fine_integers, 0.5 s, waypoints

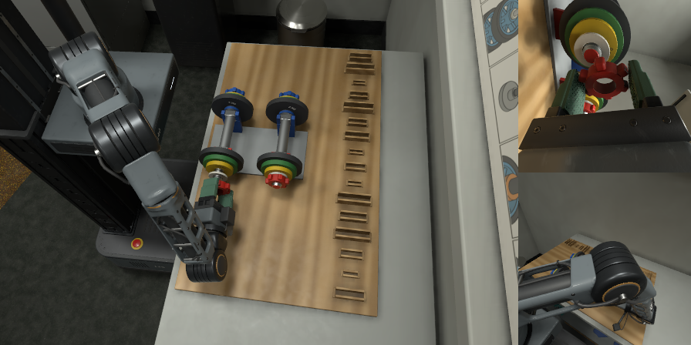R 363 -191 116, -4 100 -5, -39 3 92, 57. Base. Camera 575 -585 1006, -12 45 -89, 99 12 -7
36318,-19105,11631,-4587,20623,19712,5704,0,0,0

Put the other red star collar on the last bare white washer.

35128,-18041,9530,-3303,20243,20204,4722,2,0,-2
